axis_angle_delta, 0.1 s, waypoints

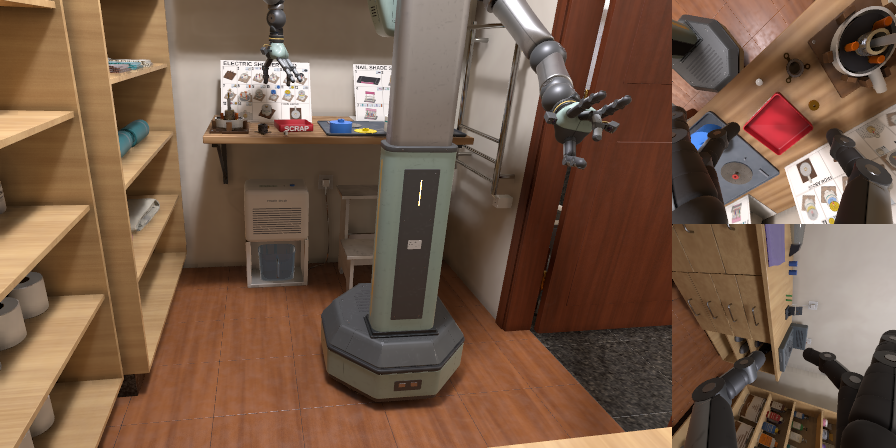R -695 -149 1046, -92 25 -30, -32 -6 95, 44, tips 0 -31 145, 23 102 129, 0 30 147, -23 102 129. L 466 435 1066, 0 0 -100, 66 75 0, 101, tips 0 60 145, 23 -102 129, 0 -59 147, -23 -103 129. Base. Camera -1508 470 1220, 92 -14 -37, -14 -99 4

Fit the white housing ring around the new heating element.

right position: 0.1 0.0 -0.1; rotation: -0.18 -0.96 0.19 0.6; gripper: 4.5; thumb: 0.0 -0.1 0.0; index: 0.0 0.0 0.0; middle: 0.0 0.0 -0.1; ring: 0.0 -0.1 0.1
left position: 0.2 -6.0 -0.4; rotation: -0.11 0.11 0.99 4.6; gripper: 12.3; thumb: 0.0 1.2 0.0; index: 0.0 0.1 0.1; middle: 0.0 -1.2 0.0; ring: 0.0 0.0 0.0
base: 0.0 -0.1 0.0
